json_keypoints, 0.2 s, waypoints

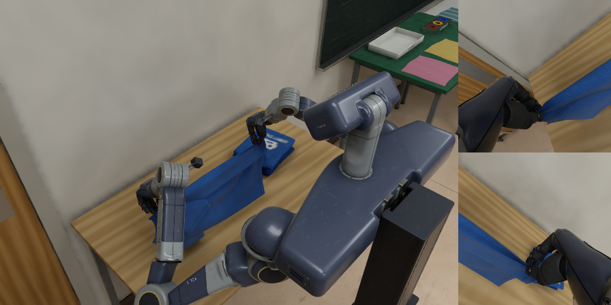R 502 -208 324, 0 0 -100, 100 0 0, 1, tips 15 35 125, 22 50 125, 6 51 126, -12 48 122, -28 49 110. L 501 214 325, 0 0 -100, -100 0 0, 0, tips 15 -38 126, 19 -53 126, 4 -52 126, -12 -47 122, -28 -49 110. Base. Camera -256 646 1244, 55 -52 -65, -70 -71 -3
{"right": {"points": [502.0, -208.0, 443.9, 491.6, -208.4, 323.9, 512.5, -208.3, 323.9], "thumb": [15.4, 34.6, 124.9], "index": [22.1, 49.7, 125.5], "middle": [5.9, 51.3, 125.9], "ring": [-12.4, 47.5, 122.0], "little": [-27.8, 48.8, 109.6]}, "left": {"points": [501.1, 213.3, 444.7, 491.0, 213.8, 324.7, 511.1, 213.9, 324.7], "thumb": [14.8, -37.7, 125.6], "index": [19.5, -53.1, 126.3], "middle": [3.8, -52.4, 125.6], "ring": [-12.5, -47.2, 122.1], "little": [-27.6, -49.0, 109.6]}, "base": [0.0, 0.0, 0.000]}

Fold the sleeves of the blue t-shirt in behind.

{"right": {"points": [495.1, -208.5, 483.9, 484.6, -208.3, 363.9, 505.3, -208.4, 363.9], "thumb": [18.8, 68.3, 109.2], "index": [18.9, 31.3, 116.7], "middle": [4.8, 41.6, 120.8], "ring": [-12.4, 47.4, 122.0], "little": [-27.8, 49.2, 109.5]}, "left": {"points": [497.6, 217.5, 484.7, 487.5, 217.4, 364.7, 507.5, 217.4, 364.7], "thumb": [19.2, -73.5, 108.7], "index": [19.5, -31.8, 117.4], "middle": [4.9, -43.6, 121.1], "ring": [-12.4, -47.8, 121.9], "little": [-27.7, -49.9, 109.6]}, "base": [0.0, -0.3, 0.000]}
